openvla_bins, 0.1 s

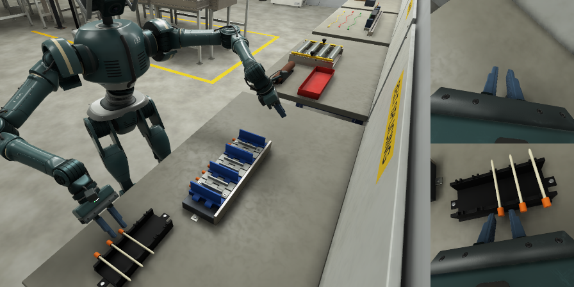R -283 248 759, 55 81 21, -52 53 -67, 27. L 271 -125 1058, 60 64 47, -4 62 -79, 18. Base. Camera 707, 1 -78 -62

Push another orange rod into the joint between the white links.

128 128 128 128 128 128 63 128 128 128 128 128 128 42 128 128 128
